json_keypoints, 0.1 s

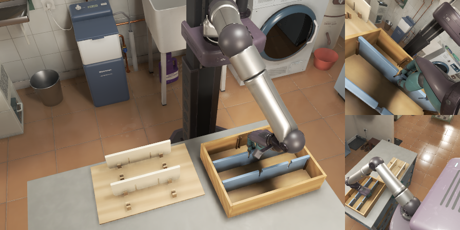R 486 -52 65, -4 -2 -100, -99 -13 5, 0, tips 15 37 124, 21 52 126, 4 50 125, -12 47 122, -27 48 109. Base. Camera 1086 -565 1106, -63 22 -74, 35 94 -3
{"arm": {"points": [491.2, -50.1, 185.3, 495.7, -50.6, 65.0, 475.9, -53.2, 65.9], "thumb": [14.9, 36.7, 124.1], "index": [21.2, 51.9, 125.5], "middle": [4.0, 49.7, 124.6], "ring": [-12.4, 47.1, 121.8], "little": [-27.3, 48.4, 109.0]}, "base": [0.0, 0.0, 0.000]}

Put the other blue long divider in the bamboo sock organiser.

{"arm": {"points": [491.1, -50.6, 184.6, 496.5, -51.0, 64.2, 474.7, -53.8, 65.2], "thumb": [14.9, 34.5, 124.2], "index": [21.3, 54.2, 125.5], "middle": [3.9, 51.9, 124.5], "ring": [-12.4, 49.1, 122.0], "little": [-27.3, 50.4, 108.9]}, "base": [0.0, -0.1, 0.000]}
